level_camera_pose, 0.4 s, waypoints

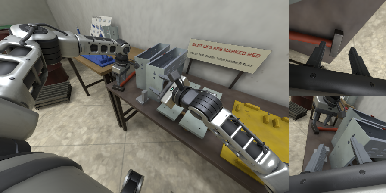R 53 235 347, -50 21 84, 60 -62 51, 54. L -150 340 527, -19 98 9, -40 0 -92, 50. Base. Camera 424, 0 67 74, 100 0 0
R513559337450521584560438551054 L463585382481598509460500408050 B500500500

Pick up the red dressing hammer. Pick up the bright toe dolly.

R507574342462551577583482553054
